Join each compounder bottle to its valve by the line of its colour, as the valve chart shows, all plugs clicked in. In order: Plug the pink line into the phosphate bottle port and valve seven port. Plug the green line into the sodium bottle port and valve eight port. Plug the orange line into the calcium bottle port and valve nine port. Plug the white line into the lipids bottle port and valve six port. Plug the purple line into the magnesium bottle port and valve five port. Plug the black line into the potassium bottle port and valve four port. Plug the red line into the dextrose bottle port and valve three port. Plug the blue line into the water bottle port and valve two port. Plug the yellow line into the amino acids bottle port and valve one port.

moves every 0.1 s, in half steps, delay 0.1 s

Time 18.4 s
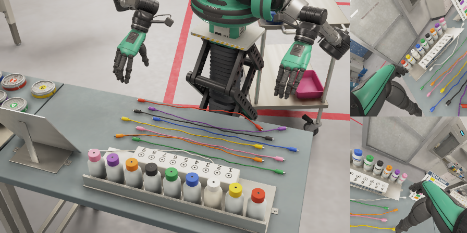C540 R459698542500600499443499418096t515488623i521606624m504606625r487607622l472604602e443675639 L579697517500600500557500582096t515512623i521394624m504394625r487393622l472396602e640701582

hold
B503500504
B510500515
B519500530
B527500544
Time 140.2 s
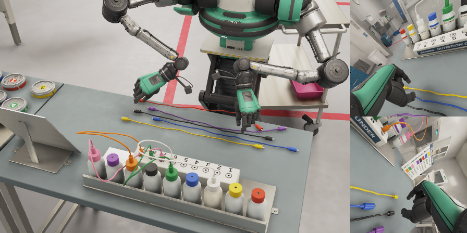C540 R454751573447581526432478430015t516526625i515568625m507544574r490540566l479539559e435672615 L551753534499600494478506597015t515474624i515432625m506456574r490460566l478461560e631719559

R480504534519486506500 L510496522507502476500e473440440
R480504534519486506500e487498534 L512496521507502476500e469390411
R478506540524482507500e482508546 L517496526508502470500e450362407
R475508545528478507500e482514557 L525496534511502460500e429360425
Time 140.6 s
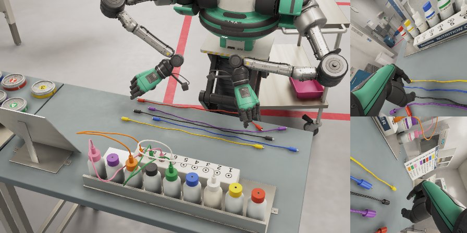C540 R449752581440574531442487420015t516526625i515568625m507544574r490540566l479539559e432672622 L555753540519598498481505598015t515474624i515432625m506456574r490460566l478461560e624701544

R474510545528478507500e484516558 L529496541513502453500e413374446
R478510540524480507500e489516553 L531498546514502449500e399390466
R485510529519484506500e491516541 L534502548514504444500e393416485
R493508515512490504500e497512527 L530504543514504444500e393438497
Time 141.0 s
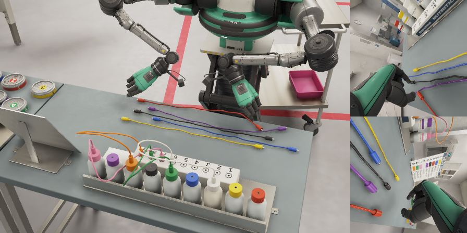C540 R445753588433566534452497412015t516526625i515568625m507544574r490540566l479539559e430675633 L562753548549587504485504599015t515474624i515432625m506456574r490460566l478461560e605678536

R498506505507496502500e498510513 L525508536514502449500e403458507
L516512526511502460500e422482513
L508512516509502471500e448492510
R500498500 L505510509505502483500e470498506
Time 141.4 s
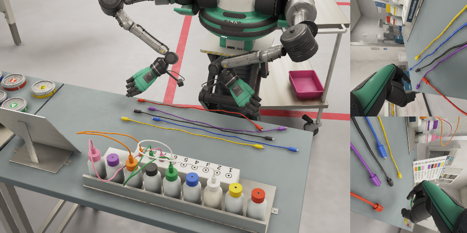C540 R445754589432564535454500411015t516526625i515568625m507544574r490540566l479539559e430676635 L567754553573568509487501599015t515474624i515432625m506456574r490460566l478461560e589673538

L503506503504500492500e486500503
L501502502501500497500
hold
hold
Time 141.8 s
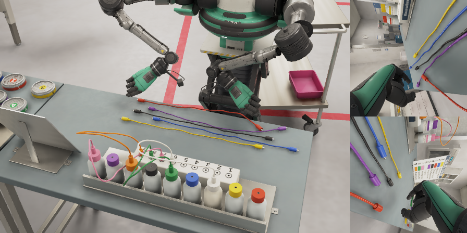C540 R445754589432564535454500411015t516526625i515568625m507544574r490540566l479539559e429677635 L568755554576565510487500599015t515474624i515432625m506456574r490460566l478461560e587673538

hold
B500506500
B500518500
B500533500
B500543501
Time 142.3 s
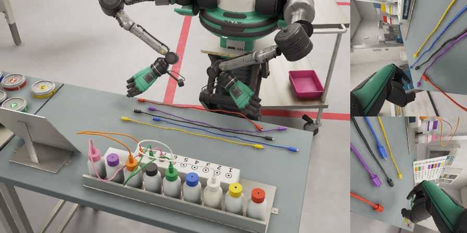C540 R447755588433565535454500411015t516526625i515568625m507544574r490540566l479539559e436677633 L571754553576564509487500599015t515474624i515432625m506456574r490460566l478461560e593673536

R513494495 B500547501
B500544501
B501533500
B501517500
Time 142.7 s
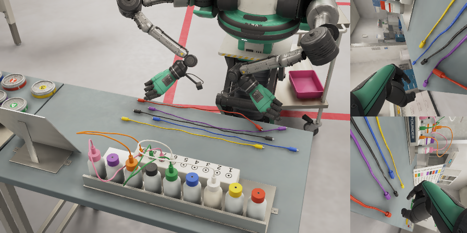C540 R468753581432564535454500411015t516526625i515568625m507544574r490540566l479539559e452677626 L591755546575565510487500599015t515474624i515432625m506456574r490460566l478461560e610673530

hold
hold
hold
hold
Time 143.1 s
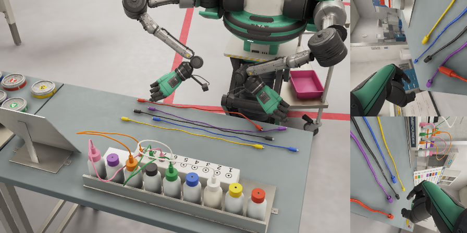C540 R468754580432565535454500411015t516526625i515568625m507544574r490540566l479539559e453677626 L591754546576565510487500599015t515474624i515432625m506456574r490460566l478461560e611673530

L508500497
hold
hold
hold
